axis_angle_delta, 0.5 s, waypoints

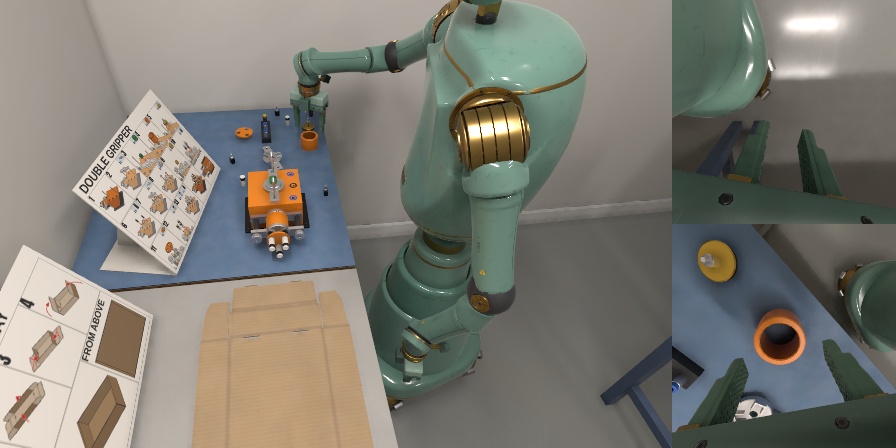R 434 -333 884, 0 0 -100, -96 30 0, 74. L 74 282 483, 0 0 -100, 2 100 0, 30. Base. Camera 269 842 1638, 4 -70 -71, -100 -9 3

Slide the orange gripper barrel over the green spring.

right position: 0.1 -0.6 -0.9; rotation: -0.17 -0.26 -0.95 0.5
left position: 0.0 0.0 0.0
base: 0.0 0.0 0.0
